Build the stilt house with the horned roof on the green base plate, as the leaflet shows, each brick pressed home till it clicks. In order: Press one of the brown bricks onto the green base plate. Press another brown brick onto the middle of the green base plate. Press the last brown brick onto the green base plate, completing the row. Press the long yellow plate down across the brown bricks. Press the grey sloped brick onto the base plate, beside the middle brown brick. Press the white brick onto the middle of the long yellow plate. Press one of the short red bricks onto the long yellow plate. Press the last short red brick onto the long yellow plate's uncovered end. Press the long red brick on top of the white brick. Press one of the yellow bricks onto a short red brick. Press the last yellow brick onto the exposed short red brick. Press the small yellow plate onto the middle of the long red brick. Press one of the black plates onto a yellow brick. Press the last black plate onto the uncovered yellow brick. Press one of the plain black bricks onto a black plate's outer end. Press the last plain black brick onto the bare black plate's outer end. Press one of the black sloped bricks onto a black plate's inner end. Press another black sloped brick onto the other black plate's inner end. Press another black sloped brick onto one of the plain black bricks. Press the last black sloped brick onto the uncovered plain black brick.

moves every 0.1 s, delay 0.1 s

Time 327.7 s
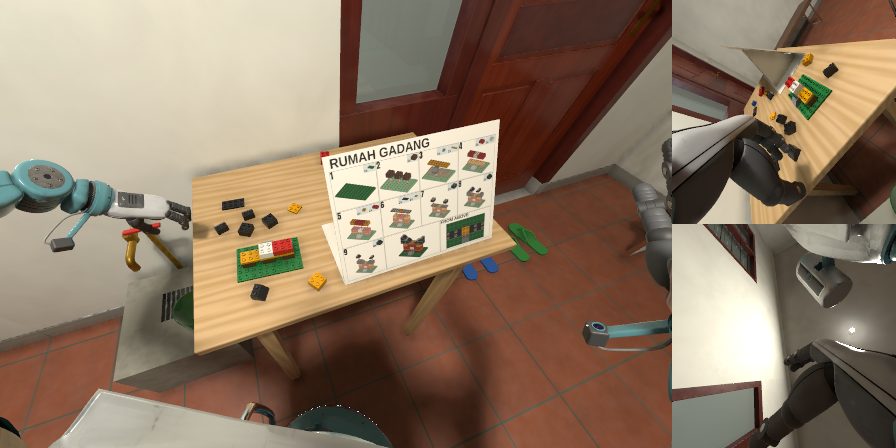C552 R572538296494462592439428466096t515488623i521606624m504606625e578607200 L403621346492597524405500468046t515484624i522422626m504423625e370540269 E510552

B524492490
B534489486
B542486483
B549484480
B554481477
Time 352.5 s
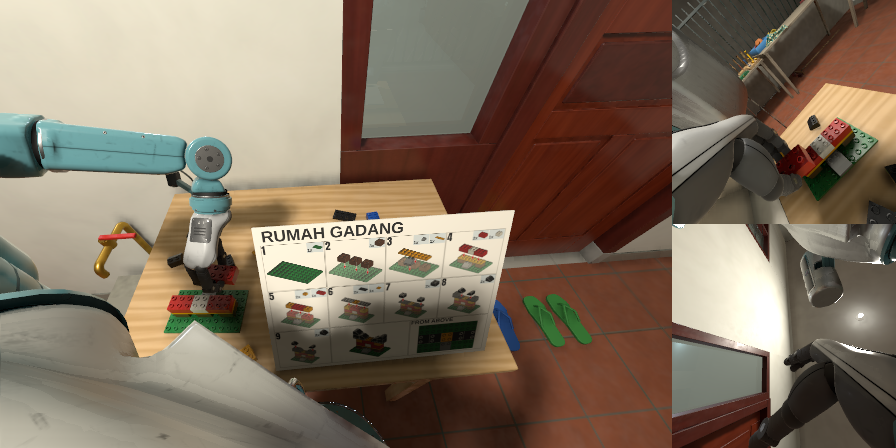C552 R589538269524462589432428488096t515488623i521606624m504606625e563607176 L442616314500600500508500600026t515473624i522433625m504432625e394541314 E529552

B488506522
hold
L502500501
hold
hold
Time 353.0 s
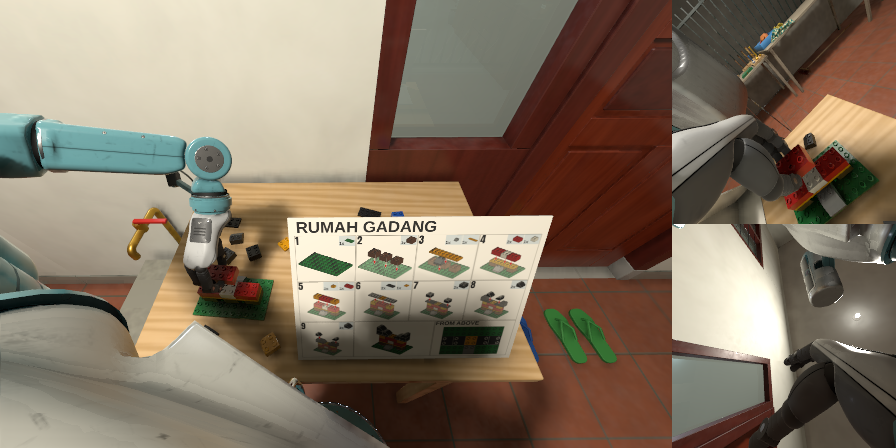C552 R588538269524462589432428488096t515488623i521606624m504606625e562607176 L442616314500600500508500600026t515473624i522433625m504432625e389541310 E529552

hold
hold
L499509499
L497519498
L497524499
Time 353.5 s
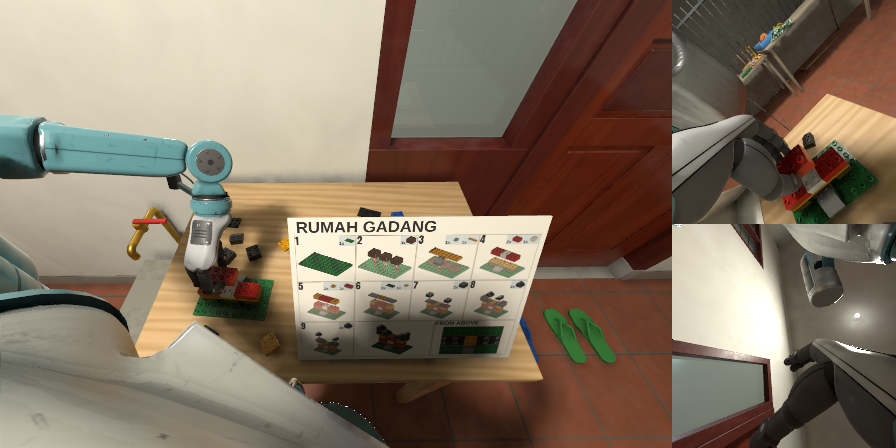C552 R588538269524462589432428488096t515488623i521606624m504606625e562607176 L441618313500600500508500600026t515473624i522433625m504432625e390541311 E529552

L499523499500499500500
L500515499
hold
hold
hold
hold
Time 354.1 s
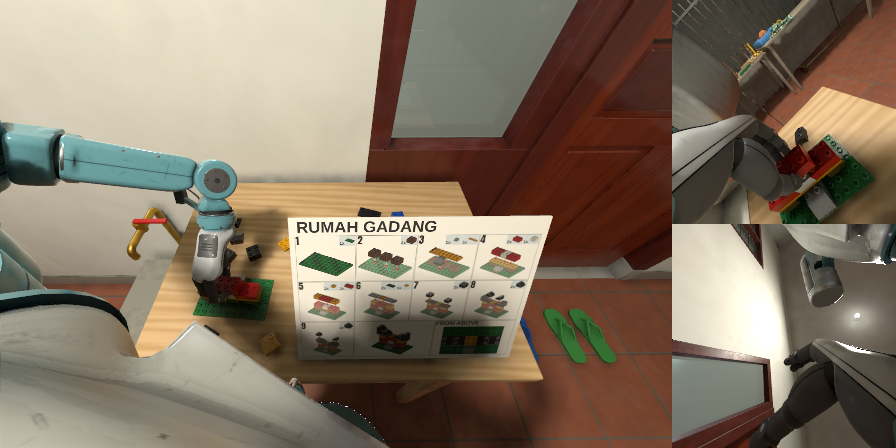C552 R588538269524462589432428488096t515488623i521606624m504606625e562607176 L441626313500600500507500600026t515473624i522433625m504432625e392543312 E529552

hold
L501500501
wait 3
L500501501
L500502502501499500500
hold
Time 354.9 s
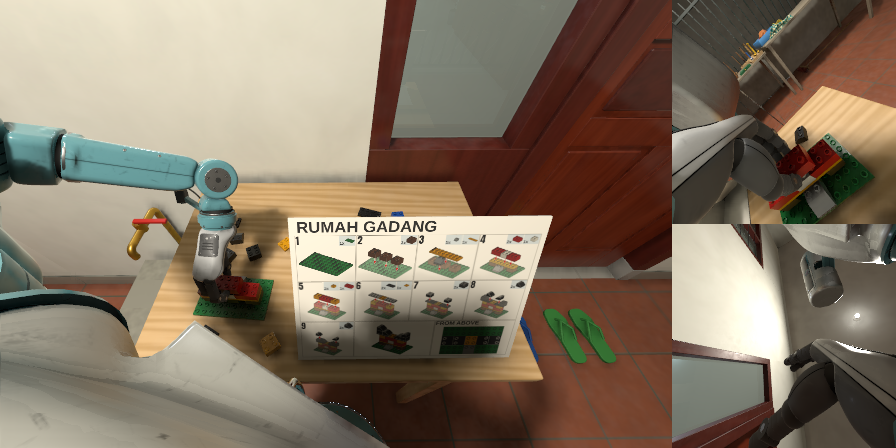C552 R588538269524462589432428488096t515488623i521606624m504606625e562607176 L441627314500600500506500600026t515473624i522433625m504432625e392543313 E529552

hold
hold
hold
L499501499499500500500
hold
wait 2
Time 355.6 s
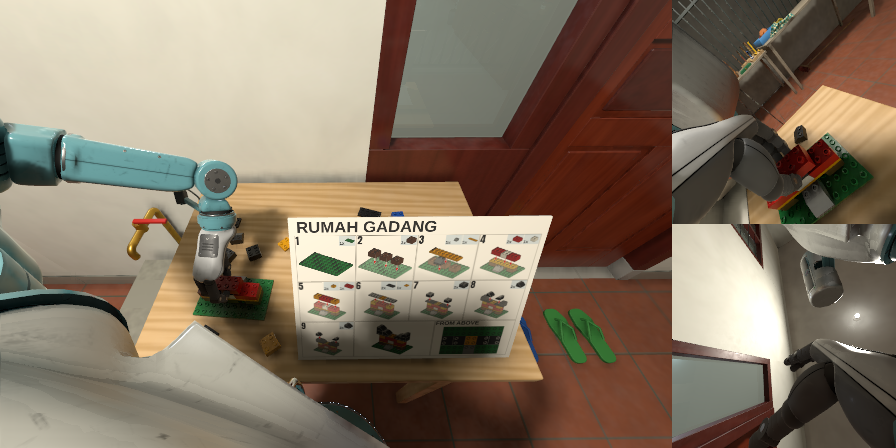C552 R588538269524462589432428488096t515488623i521606624m504606625e562607176 L441627314500600500506500600026t515473624i522433625m504432625e392543313 E529552

hold
L501500501
hold
L500500500
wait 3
L500503500
L500506500
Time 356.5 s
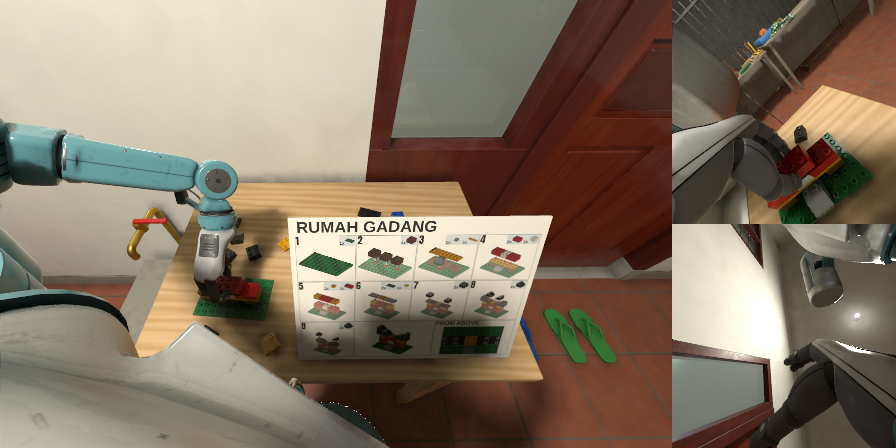C552 R588538269524462589432428488096t515488623i521606624m504606625e562607176 L441627314500600500506500600026t515473624i522433625m504432625e392543313 E529552

L500507500
L500508500
L500508501
hold
L500508501
L500509500
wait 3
L500498501t501486496i499509498m500504499
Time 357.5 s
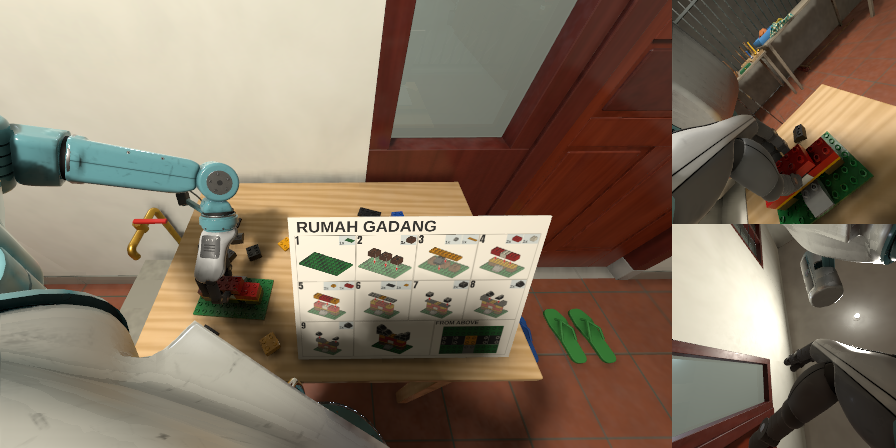C552 R588538269524462589432428488096t515488623i521606624m504606625e562607177 L441628314500600500506500600026t516473624i522433625m504433624e392544314 E529552

L500496501t500500501i500501500m500501500
Lt500501500i500499500m500499500
Lt500501500i500499500m500499500
L500499500t500501499i500498500m500498500
L500497500i500498500m500497500
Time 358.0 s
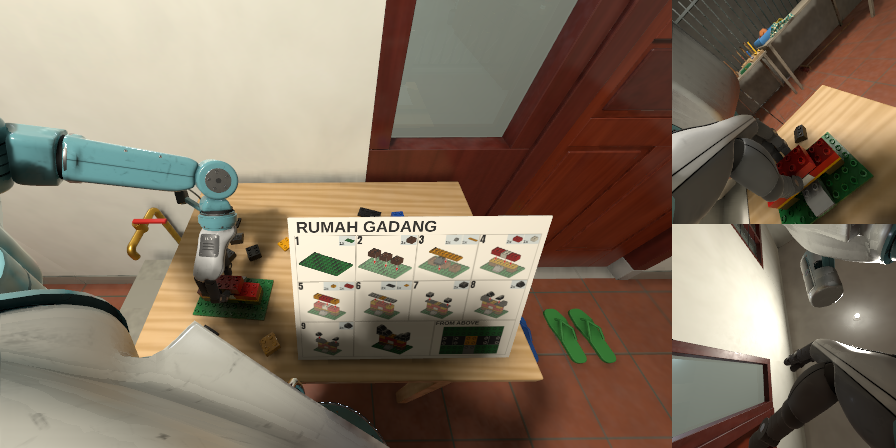C552 R588538269524462589432428488096t515488623i521606624m504606625e562607176 L441627314500600500506500600030t516476624i522431625m504431625e392543313 E529552

L500489500t500508500i500492500m500492500
L500482500t500498500i499502500m500502500
L501486500500501500500t500495500
Lt500495500i500505500m500504500
Lt500496500i500505500m500504500
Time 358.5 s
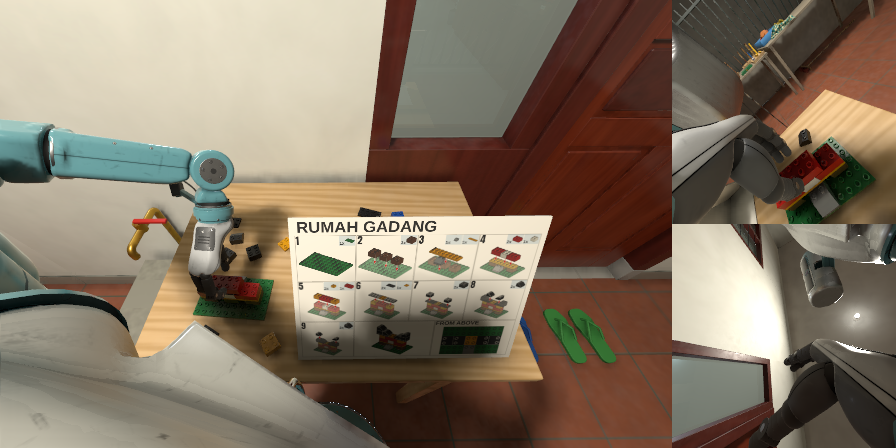C552 R588538269524462589432428488096t515488623i521606624m504606625e562607176 L441621314500600500507500600032t516477624i521430625m504430625e391542311 E529552

Lt500497500i500504500m500504500
Li500505500m500504500
Lt499497500i500505500m500504500
Lt499497500i500505500m500504500
Lt500496500i500505500m500504500
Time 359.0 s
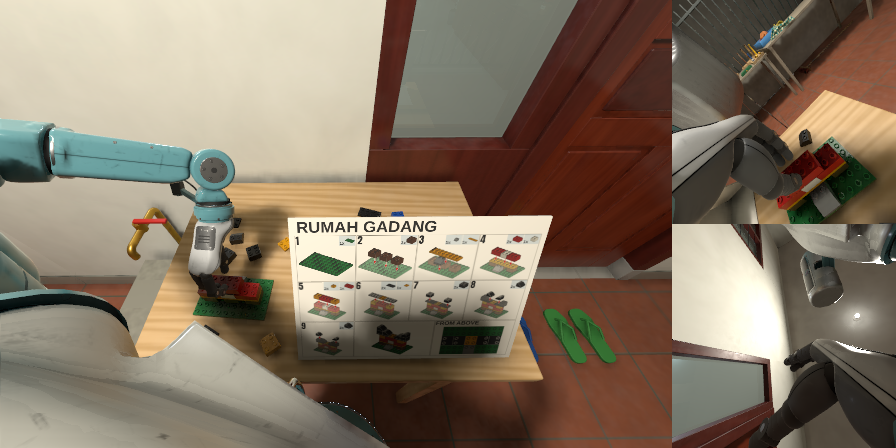C552 R588538269524462589432428488096t515488623i521606624m504606625e562607176 L441621314500600500507500600021t516472624i521437625m504435625e391542311 E529552

Lt500496500i500505500m500504500
Lt500496500i500505500m500504500
Lt500496500i500505500m500505500
Lt500496500i500505500m500505500
Lt500496500i500505500m500505500
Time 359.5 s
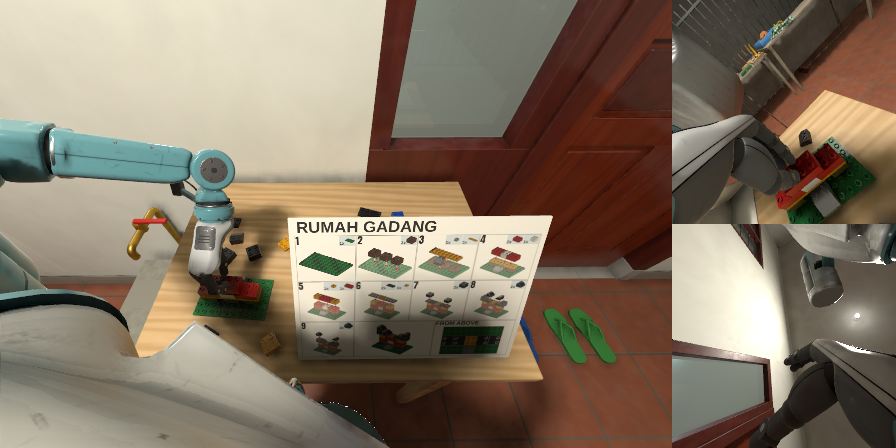C552 R588538269524462589432428488096t515488623i521606624m504606625e562607176 L441621314500600500507500600008t515466624i521445626m504442625e391542311 E529552

Lt500496500m500505500
Lt500496500m500505500
Lt500496500
Lt500496500
Lt500498499i500502499
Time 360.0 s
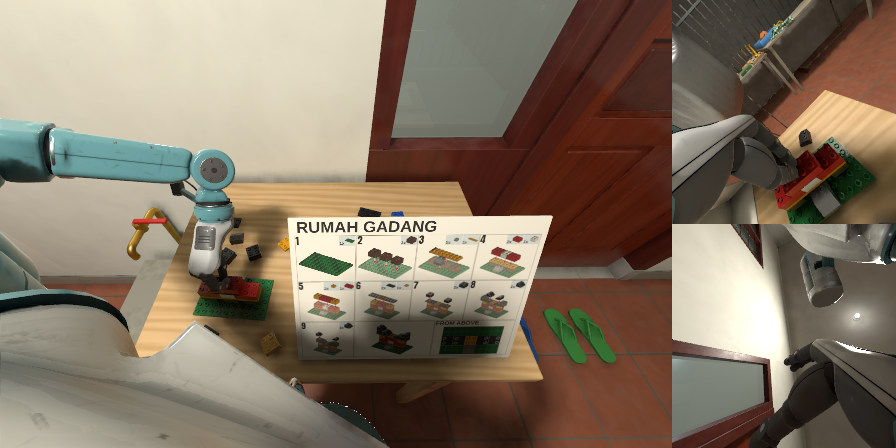C552 R588538269524462589432428488096t515488623i521606624m504606625e562607176 L441621314500600500507500600000t515461624i521449626m504449625e391542311 E529552

Lt501492497i499506497m500503498
Lt501486495i499510496m500504498
Lt501494498i500505498m500502499
Lt501498499i500503499m500500501
L500502500t500499499i500502499
L500505500
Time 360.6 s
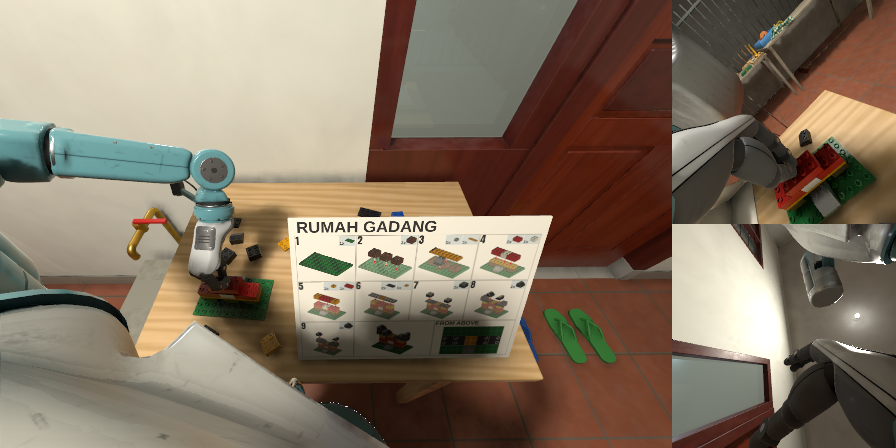C552 R588538269524462589432428488096t515488623i521606624m504606625e562607176 L441621314500600500507500600000t515459624i521449625m504451625e391542312 E529552

L500507500
L500507500
L500509500
L500511501
L500512502t501491498i499504499m500501499
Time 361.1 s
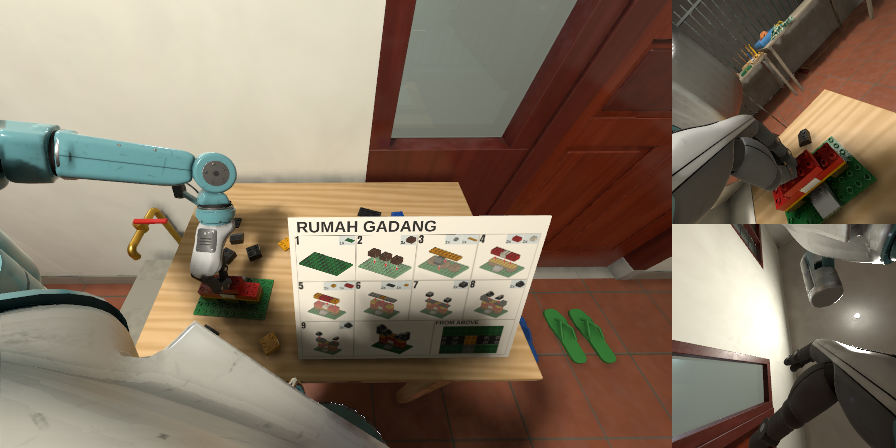C552 R588538269524462589432428488096t515488623i521606624m504606625e562607177 L441623314499600499507501600000t515460624i521451624m504452625e391543313 E529552

L499513502t502485495i499508497m501503498
Lt502484495i499509497
L500514502
hold
L499514502
Lt502488496i498506497
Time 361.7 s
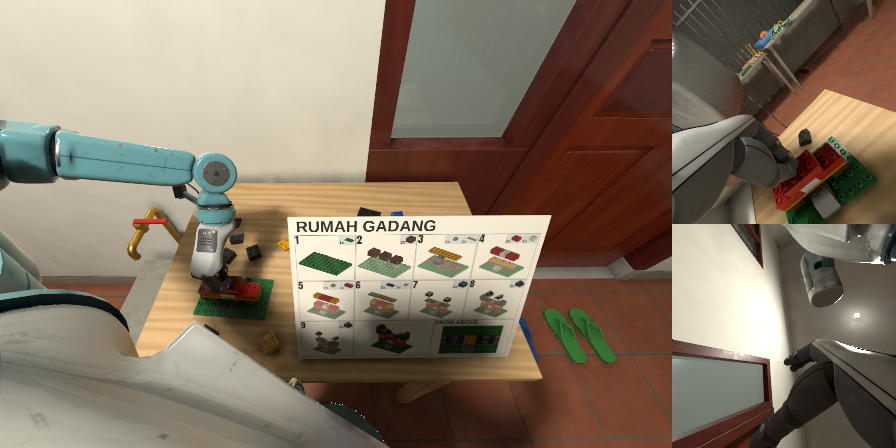C552 R588538269524462589432428488096t515488623i521606624m504606625e562607177 L441623314499600499507501600000t514458624i522453625m505452625e391543313 E529552

hold
Lt503489496m500502499
L500507503t504485494i499507496m500503498
L500496503i499507497
L500494502
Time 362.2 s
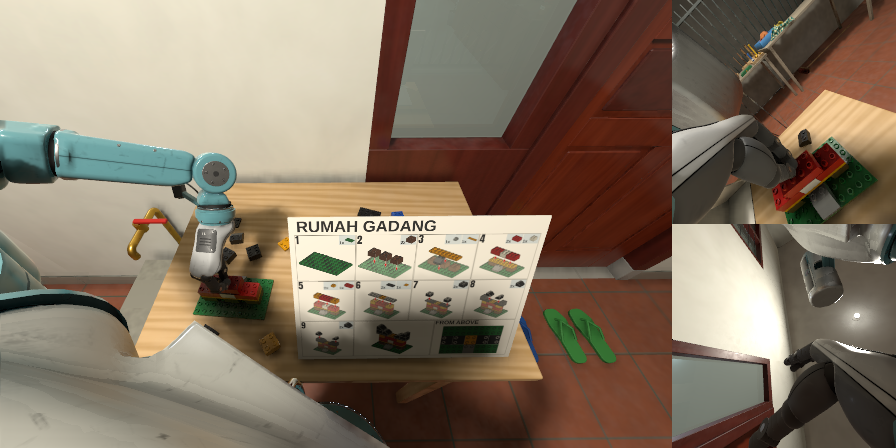C552 R588538269524462589432428488096t515488623i521606624m504606625e562607176 L441622314500600500507500600000t514457623i522451625m505451624e391542312 E529552

L500497498t503487495
L500502497500501500500t503487495
L499504499500502500500
L498503501
L498501502500498500500
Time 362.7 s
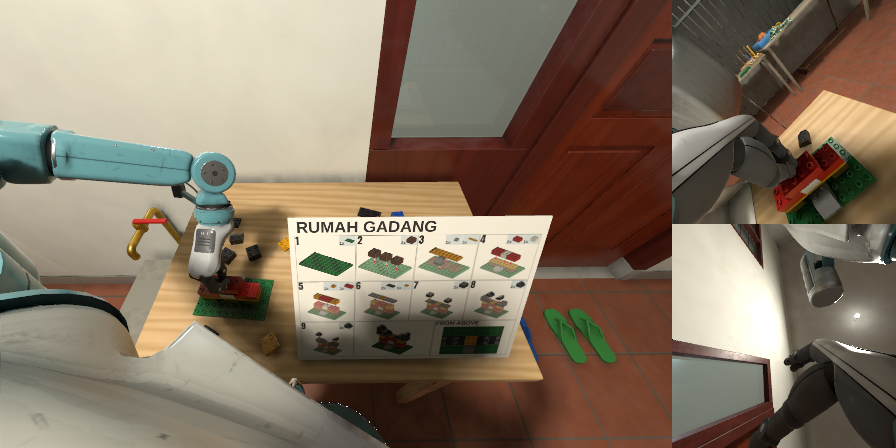C552 R588538269524462589432428488096t515488623i521606624m504606625e562607176 L441622313500600500509500600000t514457623i521451625m505451624e391543311 E529552

L500501502
L501502502t502494498i499505498m500501499
L502502502500501500500t501499500i500501500m499500501
L503502501500502500500t501500499m499500500
Lt502493497i499505498m500502499
